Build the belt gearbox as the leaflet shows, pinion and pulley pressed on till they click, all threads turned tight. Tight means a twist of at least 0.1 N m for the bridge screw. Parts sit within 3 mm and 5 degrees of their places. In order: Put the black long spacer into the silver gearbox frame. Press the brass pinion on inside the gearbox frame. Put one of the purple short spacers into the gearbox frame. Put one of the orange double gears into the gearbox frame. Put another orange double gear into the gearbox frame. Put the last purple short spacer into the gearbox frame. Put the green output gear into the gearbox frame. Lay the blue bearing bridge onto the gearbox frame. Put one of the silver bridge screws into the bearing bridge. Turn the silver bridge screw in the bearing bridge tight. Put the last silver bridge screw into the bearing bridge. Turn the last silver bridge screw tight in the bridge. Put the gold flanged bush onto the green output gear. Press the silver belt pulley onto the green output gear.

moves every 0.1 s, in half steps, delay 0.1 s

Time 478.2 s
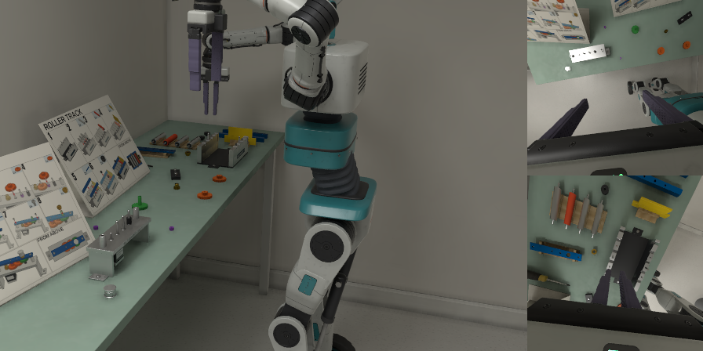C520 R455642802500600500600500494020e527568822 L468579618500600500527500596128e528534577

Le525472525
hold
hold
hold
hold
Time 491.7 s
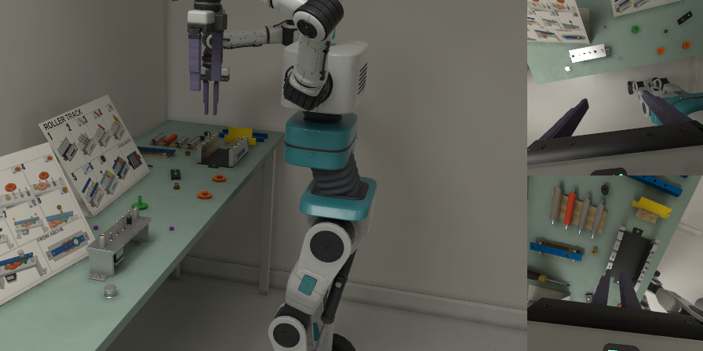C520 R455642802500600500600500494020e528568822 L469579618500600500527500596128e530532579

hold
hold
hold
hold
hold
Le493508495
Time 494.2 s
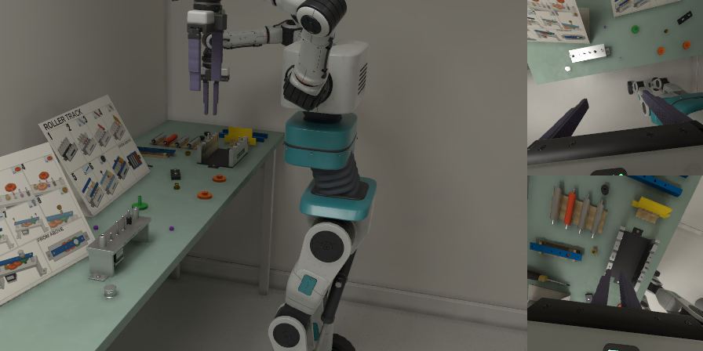C520 R455642802500600500600500494020e528568822 L468579617500600500527500596128e532529581

hold
hold
hold
Le494508493
hold
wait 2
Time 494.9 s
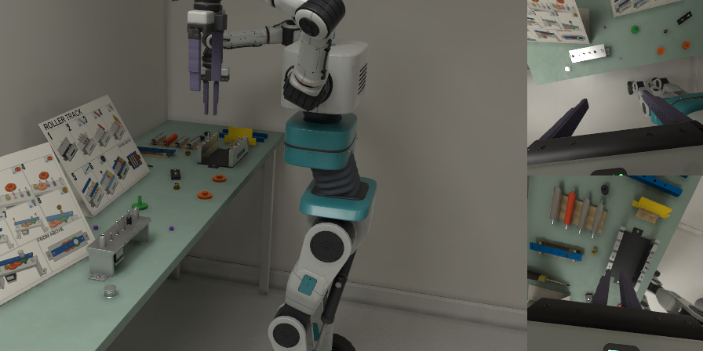C520 R455642802500600500600500494020e528568822 L468579618500600500527500596128e531531580

hold
hold
Le494506493
hold
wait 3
Le495506496
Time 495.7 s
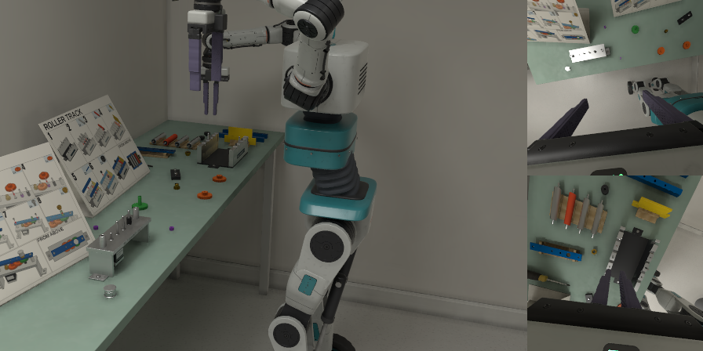C520 R455642802500600500600500494020e527568822 L469579618500600500527500596128e530531580

hold
Le494506493
hold
hold
hold
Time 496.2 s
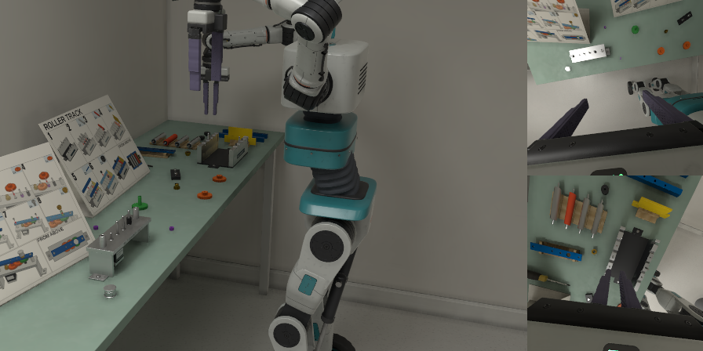C520 R455642802500600500600500494020e527568822 L468579617500600500527500596128e529532579

hold
hold
hold
Le493508495
hold
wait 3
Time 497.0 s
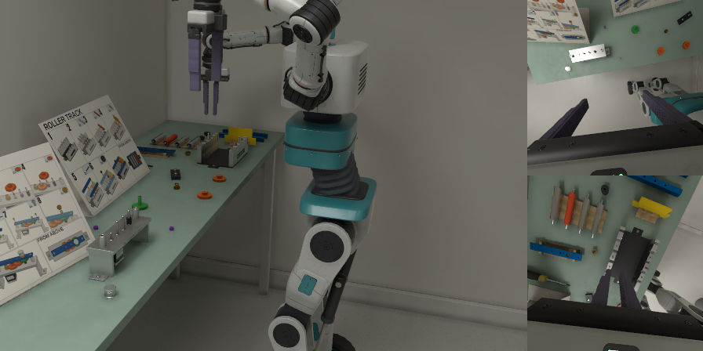C520 R455642802500600500600500494020e528568822 L469579618500600500527500596128e528534578

hold
hold
Le493506495
hold
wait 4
Le515484512
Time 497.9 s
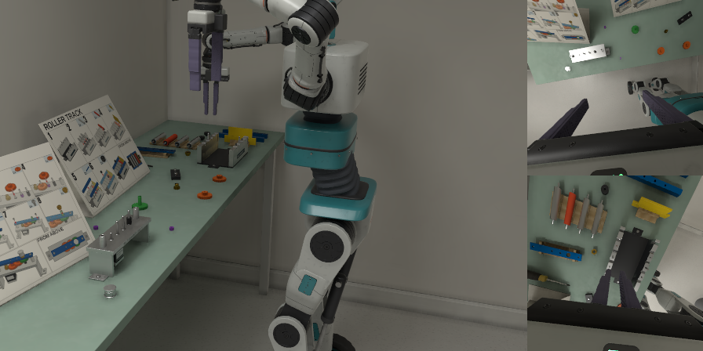C520 R455642802500600500600500494020e528568822 L468579618500600500527500596128e528534577

Le527470525
Le525472525
hold
hold
hold
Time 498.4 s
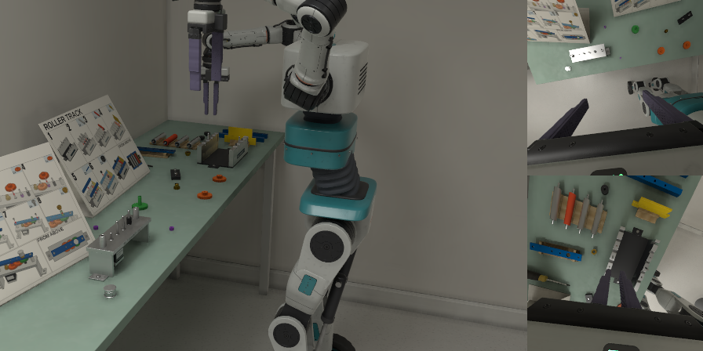C520 R455642802500600500600500494020e528568822 L469578618500600500527500596128e532529581

hold
hold
hold
hold
Le494508493
hold
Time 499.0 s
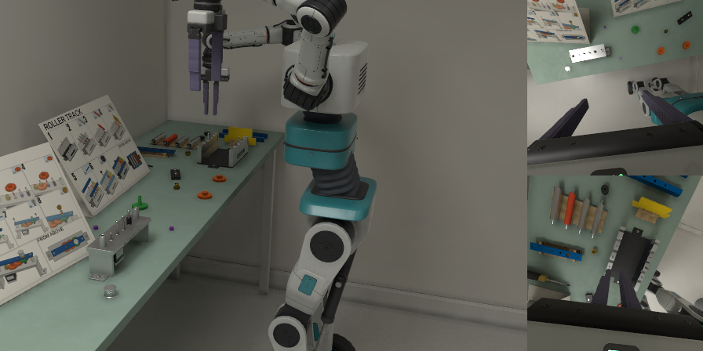C520 R455642802500600500600500494020e527568822 L469579618500600500527500596128e532529581

hold
hold
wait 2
Le494506493
hold
hold
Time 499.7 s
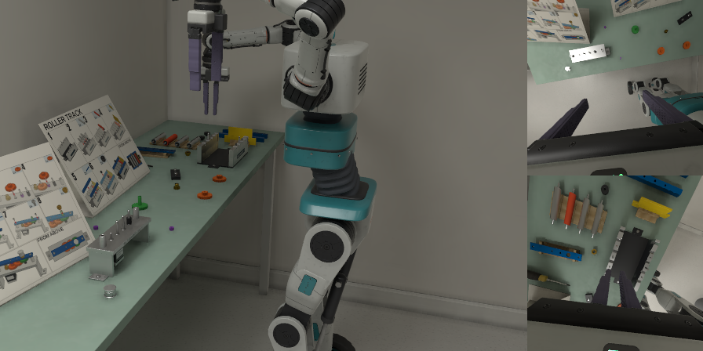C520 R455642802500600500600500494020e528568822 L469578618500600500527500596128e531531580

hold
hold
Le495506496
hold
Le494506493
hold
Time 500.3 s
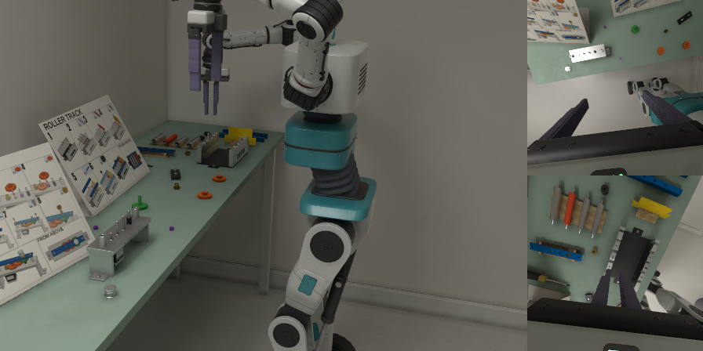C520 R455643802500600500600500494020e528568822 L468579618500600500527500596128e530532579

hold
hold
hold
hold
Le495506496
hold
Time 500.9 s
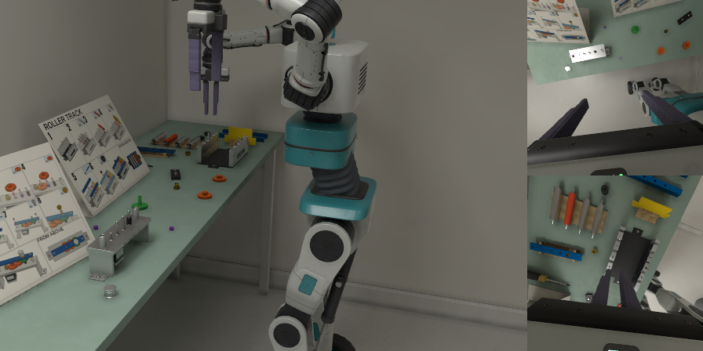C520 R455642802500600500600500494020e527568822 L469579618500600500527500596128e529532578

hold
hold
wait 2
Le493508495
hold
hold
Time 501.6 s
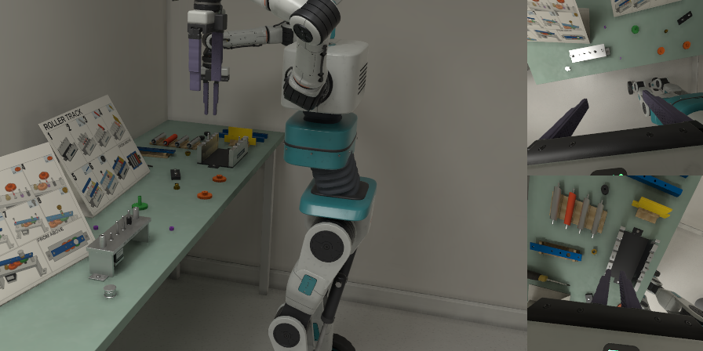C520 R455642802500600500600500494020e528568822 L469579618500600500527500596128e528534578

hold
hold
hold
Le511486511
Le524472522
Le525472525
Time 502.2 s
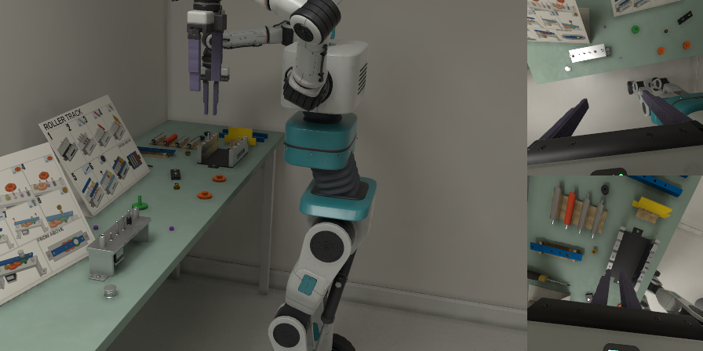C520 R455642802500600500600500494020e528568822 L468579617500600500527500596128e529533578

hold
hold
hold
hold
hold
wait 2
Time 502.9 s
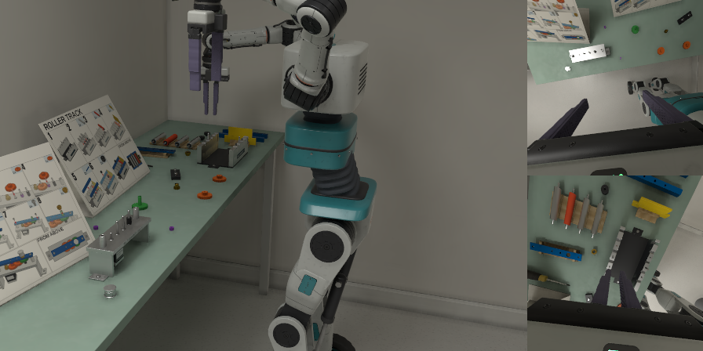C520 R455642802500600500600500494020e527568822 L469579618500600500527500596128e532530581

Le494506493
hold
hold
hold
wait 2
Le494506493
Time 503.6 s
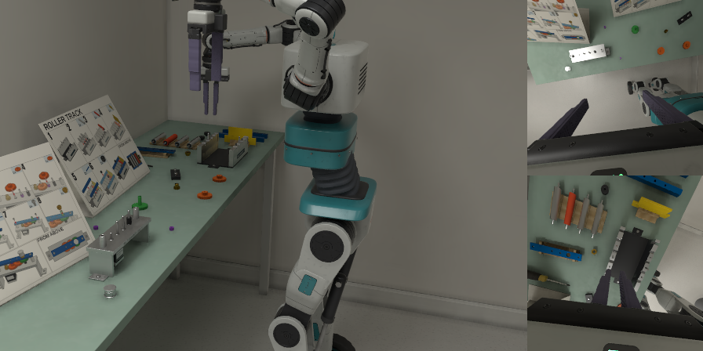C520 R455642802500600500600500494020e527568822 L468579618500600500527500596128e531530581

hold
hold
hold
hold
Le493508495
hold
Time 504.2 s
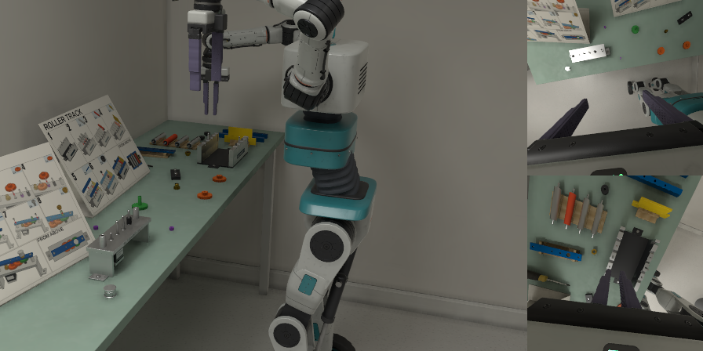C520 R455642802500600500600500494020e527568822 L469579618500600500527500596128e530531580

hold
hold
hold
Le494506493
hold
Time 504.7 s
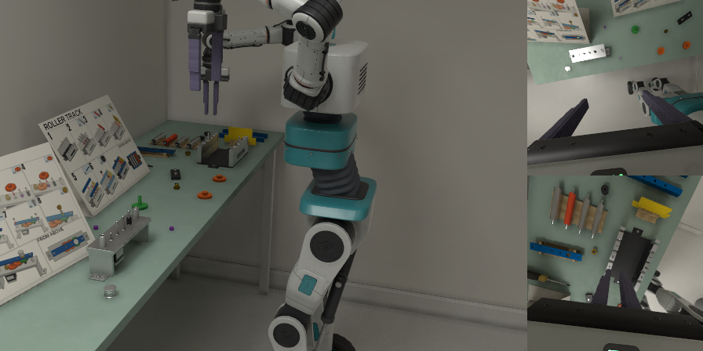C520 R455642802500600500600500494020e528568822 L468578618500600500527500596128e530532579

hold
hold
Le495506496
hold
hold
Le495506496
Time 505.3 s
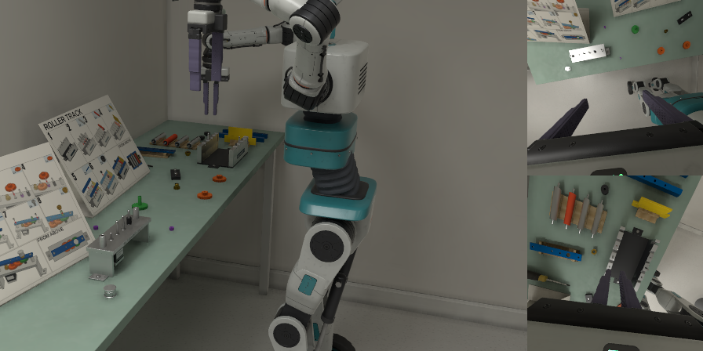C520 R455643802500600500600500494020e527568822 L469579618500600500527500596128e528534578

hold
hold
hold
hold
hold
Le511486511
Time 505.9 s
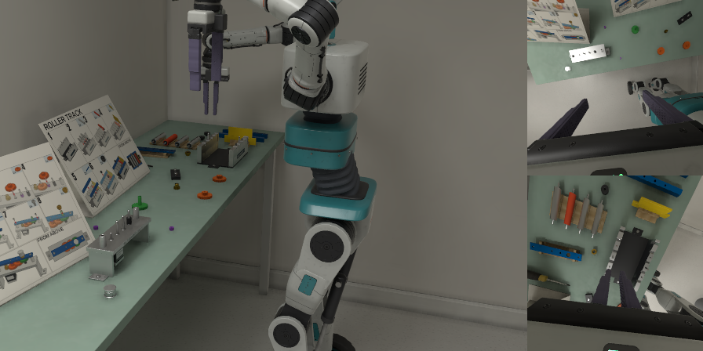C520 R455642802500600500600500494020e528568822 L468579618500600500527500596128e528534577

Le524472522
Le525472525
hold
hold
hold
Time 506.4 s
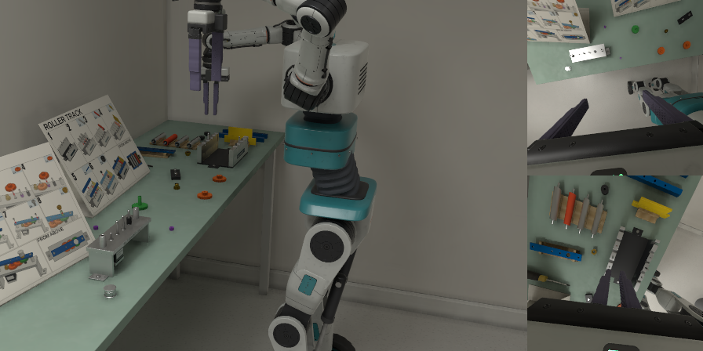C520 R455643802500600500600500494020e527568822 L469579618500600500527500596128e532530581

hold
hold
Le496506494
hold
hold
hold
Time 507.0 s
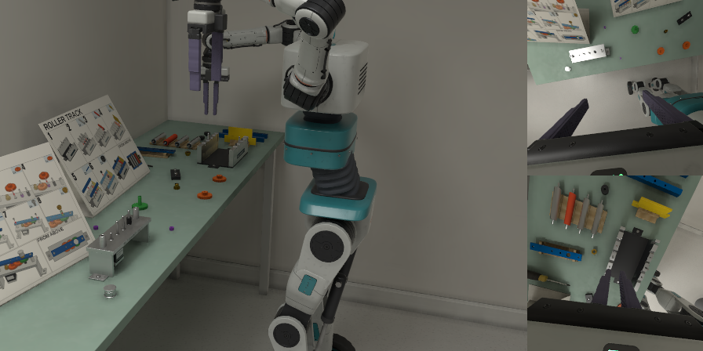C520 R455642802500600500600500494020e528568822 L468579618500600500527500596128e531530580

hold
hold
Le492508493
hold
hold
hold
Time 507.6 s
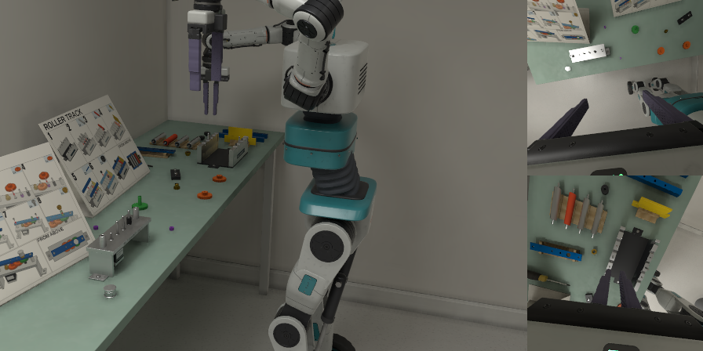C520 R455642802500600500600500494020e528568822 L469579618500600500527500596128e530531579

hold
hold
Le494508493
hold
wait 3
Le495506496
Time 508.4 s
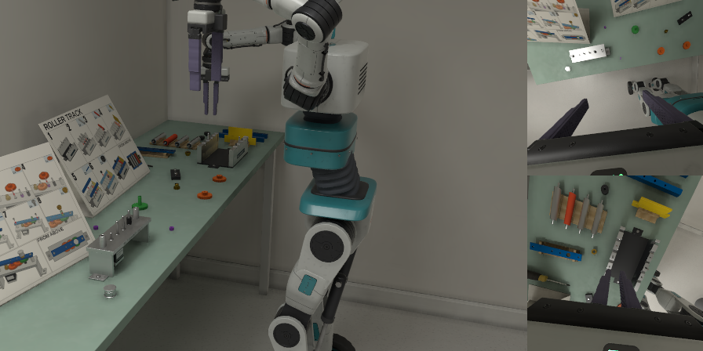C520 R455642802500600500600500494020e527568822 L468579618500600500527500596128e529532579

hold
hold
hold
hold
Le493506495
hold
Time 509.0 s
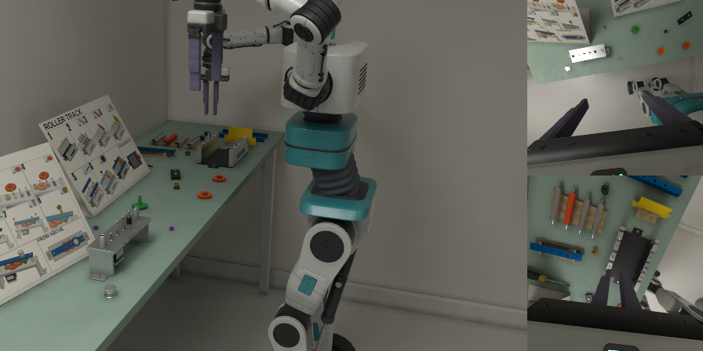C520 R455642802500600500600500494020e528568822 L469579618500600500527500596128e529533578

hold
hold
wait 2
Le513484511
Le525470525
Le523474524
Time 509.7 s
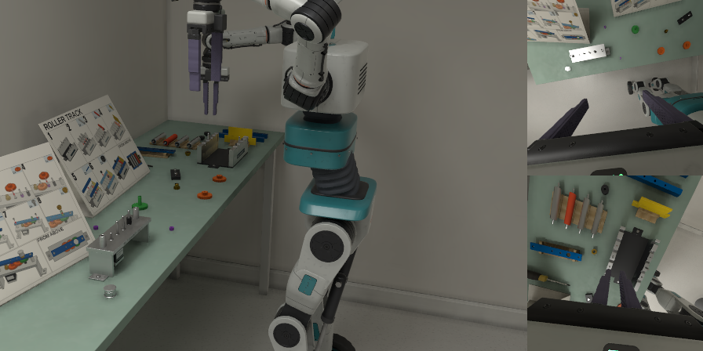C520 R455642802500600500600500494020e527568822 L468579617500600500527500596128e529533579

hold
hold
hold
hold
hold
Le492508493
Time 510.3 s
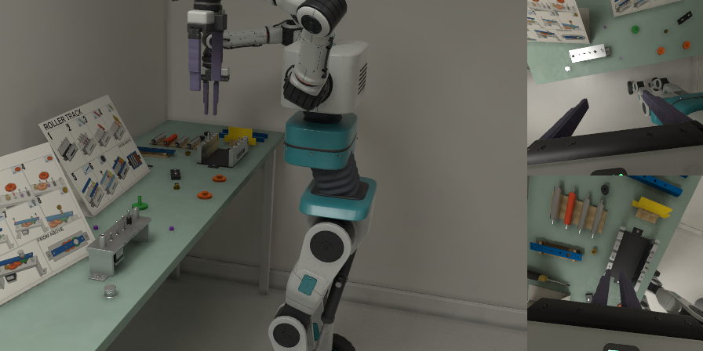C520 R455642802500600500600500494020e527568822 L468579618500600500527500596128e532529581

hold
hold
hold
hold
hold
Le494508493
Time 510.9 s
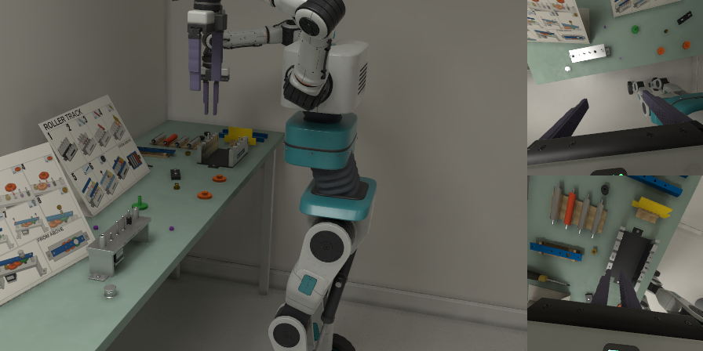C520 R455642802500600500600500494020e528568822 L468579618500600500527500596128e531530581

hold
hold
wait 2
Le495504496
hold
Le494506493
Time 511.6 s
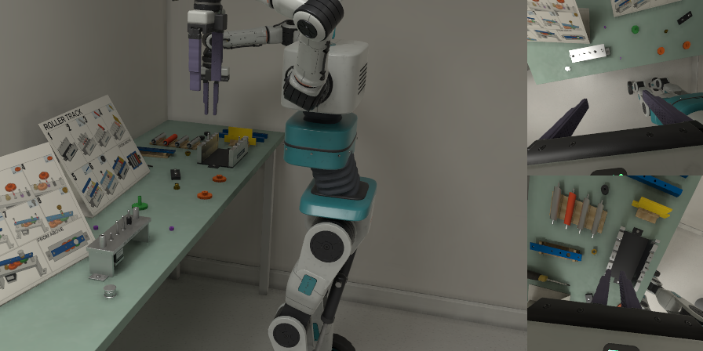C520 R455642802500600500600500494020e528568822 L468579618500600500527500596128e530532579

hold
hold
hold
hold
hold
Le493508495
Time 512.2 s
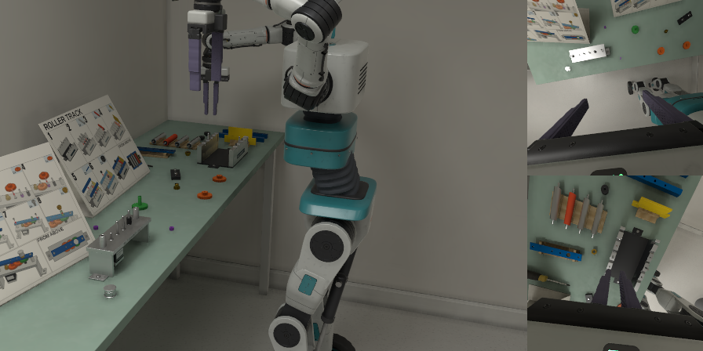C520 R455642802500600500600500494020e527568822 L468579618500600500527500596128e529533578

hold
hold
hold
hold
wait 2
Le493506495
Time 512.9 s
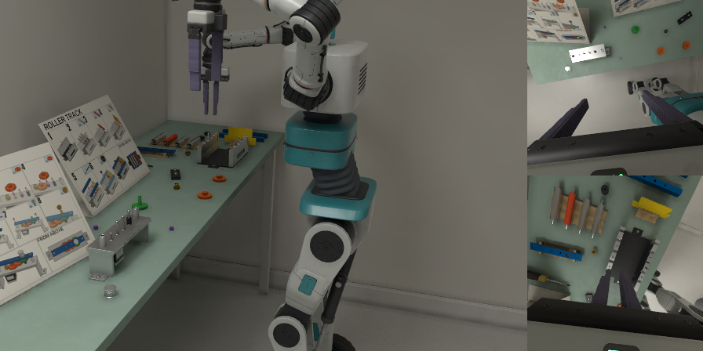C520 R455642802500600500600500494020e528568822 L468579618500600500527500596128e528534578

hold
hold
hold
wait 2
Le514482514
Le527468525
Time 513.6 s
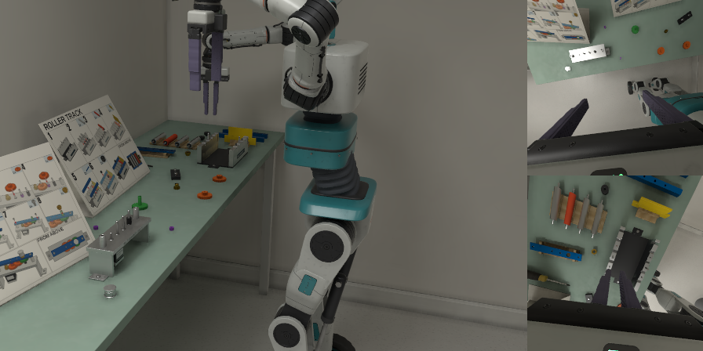C520 R455642802500600500600500494020e527568822 L468579618500600500527500596128e528534577

Le525474525
hold
hold
hold
hold
